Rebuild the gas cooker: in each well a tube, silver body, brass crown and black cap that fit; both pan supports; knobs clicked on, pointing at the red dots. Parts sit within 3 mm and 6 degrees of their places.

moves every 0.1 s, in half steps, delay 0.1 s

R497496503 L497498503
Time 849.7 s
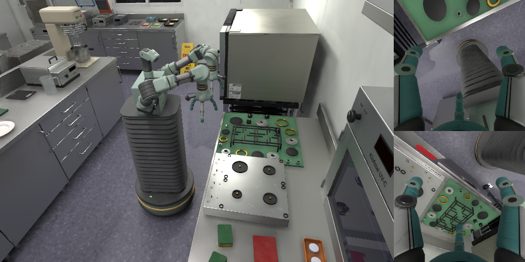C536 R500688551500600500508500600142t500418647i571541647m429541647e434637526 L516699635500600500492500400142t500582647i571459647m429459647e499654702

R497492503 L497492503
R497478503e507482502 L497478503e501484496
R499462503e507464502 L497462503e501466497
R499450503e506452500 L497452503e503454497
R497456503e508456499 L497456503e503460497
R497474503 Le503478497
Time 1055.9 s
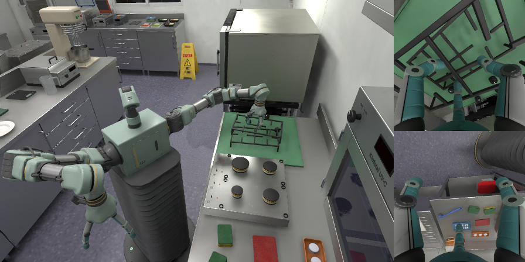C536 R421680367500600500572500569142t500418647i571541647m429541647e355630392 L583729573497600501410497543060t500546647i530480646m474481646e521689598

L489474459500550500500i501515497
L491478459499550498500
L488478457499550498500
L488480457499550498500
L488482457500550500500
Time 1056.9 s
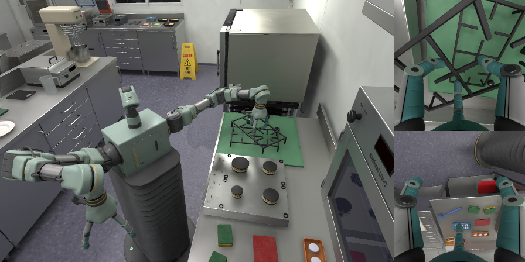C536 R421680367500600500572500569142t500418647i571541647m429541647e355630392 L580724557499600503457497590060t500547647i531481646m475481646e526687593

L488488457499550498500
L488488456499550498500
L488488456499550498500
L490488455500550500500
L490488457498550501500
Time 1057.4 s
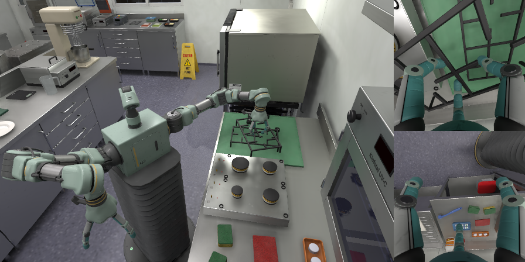C536 R421680367500600500572500569142t500418647i571541647m429541647e355630392 L578723547500600503495497600060t500547647i531481646m475481646e529687590

L490490457498550501500
L488490456498550501500
L488490456500550500500
L488490456500550500500
L488490456499550498500
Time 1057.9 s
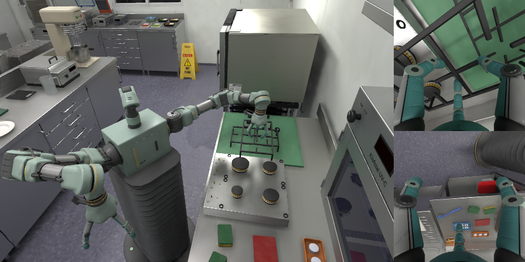C536 R421680367500600500572500569142t500418647i571541647m429541647e355630392 L577723539500600503527497596060t500547647i531481646m475481646e532687586

Re504500499 L488490457499548498500t499472493i501514498m507521494e516492478
L488492456500550500500e515490476
L488490456500550500500
L488492456498550501500
L488492456498550501500
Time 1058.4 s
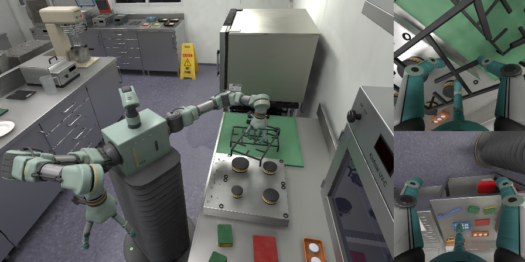C536 R421680367500600500572500569142t500418647i571541647m429541647e355630392 L576723529502600503560497580060t500547647i532481646m475481646e535685581

L488492457498550501500
L488492457500550500500
L488494457500550500500
L488494456500550500500
L490494455498550501500
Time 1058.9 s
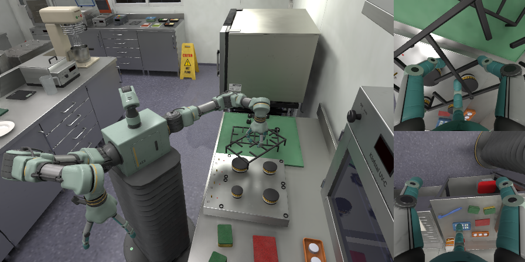C536 R421680367500600500572500569142t500418647i571541647m429541647e355630392 L574723520502600502586497551060t500547647i532481646m475481646e538685576

L490494455500550500500
L488496457500548500500
L488496457500550500500
L488498457498550501500
L488500456498550501500
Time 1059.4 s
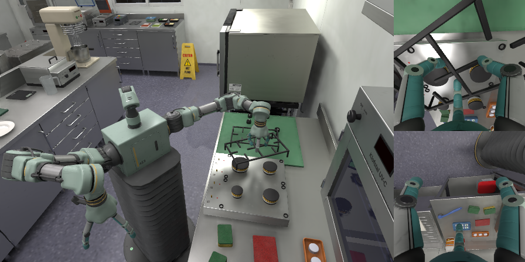C536 R421680367500600500572500569142t500418647i571541647m429541647e355630392 L573724511502600501598497521060t500547647i532481646m475481646e541684571

L488502456500548500500
L489506451500548500500
L487510447499544498500
L488518449500534500500
L488524457500522500500
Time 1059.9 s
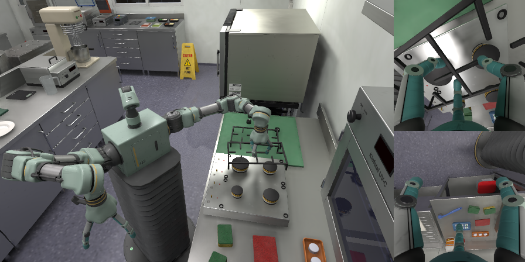C536 R421680367500600500572500569142t500418647i571541647m429541647e355630392 L571727500503600500599497485060t500547647i532481646m475481646e543684564

L491526473
L493522485498504501500
L494510496
hold
L496494501
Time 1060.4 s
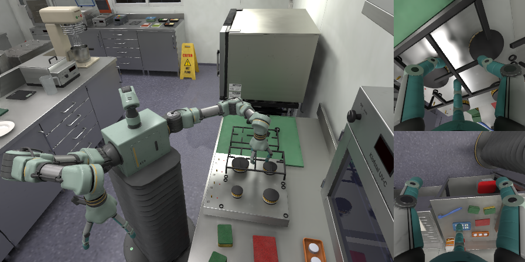C536 R421680367500600500572500569142t500418647i571541647m429541647e355630392 L570732497502600499598498480060t500547647i532481646m475481646e544686562

hold
hold
L499504498504500501500
L499514498505500503500
L499522496
L497520499503498501500e503502489
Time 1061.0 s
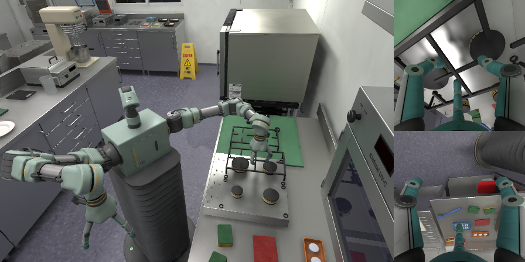C536 R421680367500600500572500569142t500418647i571541647m429541647e355630392 L571734496502600501598499480060t500547647i532481646m475481646e545687561

L497516499
L496510501
L496502501500500500500
hold
hold
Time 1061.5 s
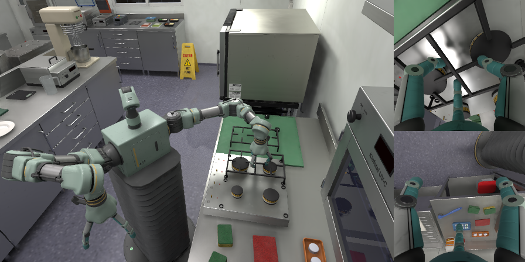C536 R421680367500600500572500569142t500418647i571541647m429541647e355630392 L571738496502600501598499481060t500547647i532481646m475481646e545688561

hold
L498492501500500500500
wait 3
L496498501t499476495i500511498m509514495
Lt500490498i500504499m503506498
Lt500501500i501500500m499500500
